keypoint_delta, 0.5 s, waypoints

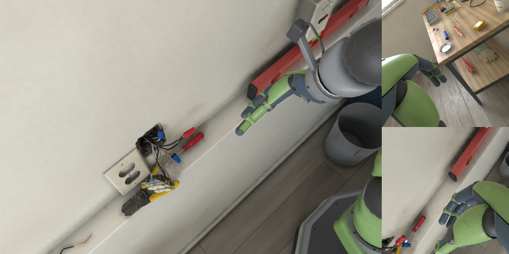R 68 532 274, -70 65 -30, 29 64 71, 50, tips 15 8 146, 23 74 144, 6 74 144. L 221 562 -234, 0 100 0, 75 0 66, 118, tips 15 27 141, 23 -110 144, 6 -110 144. Camera 688, -6 89 45, 100 6 0

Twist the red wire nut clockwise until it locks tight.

R527492484501501500501501500t500501500i500500500m500500500 L500500500500501500500500500
